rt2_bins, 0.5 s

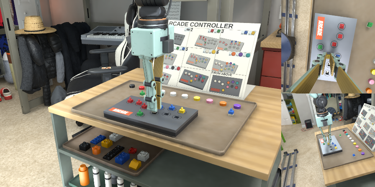R 738 142 64, -1 0 -100, 100 -1 -1, 13. Camera 35 -286 418, 77 53 -36, 55 -83 -4

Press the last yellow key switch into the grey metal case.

0 128 128 115 128 128 128 255
